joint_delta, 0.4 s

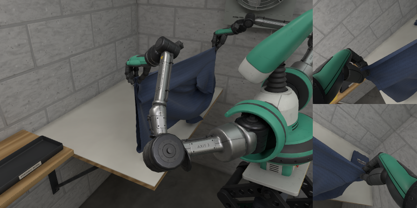R joints 33 130 -1 114 117 -47 23, 473 -349 1203, 25 1 -97, 97 2 25, 0, tips 16 42 124, 22 53 127, 2 54 128, -13 47 121, -27 49 110. L joints 95 65 -41 118 70 -93 44, 497 252 1199, 28 -5 -96, -96 1 -28, 0, tips 17 -41 123, 21 -56 126, 5 -53 125, -13 -47 122, -28 -49 109. Torso joints 211. Base. Camera -109 897 1563, 55 -69 -47, -78 -63 1

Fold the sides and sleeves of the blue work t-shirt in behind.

R422531587408533495488500t505540475i496472486m503481489r500500500l500501500 L572445498423486463461500t503462478i498525488m500511494r500500500l500500500 B500500500
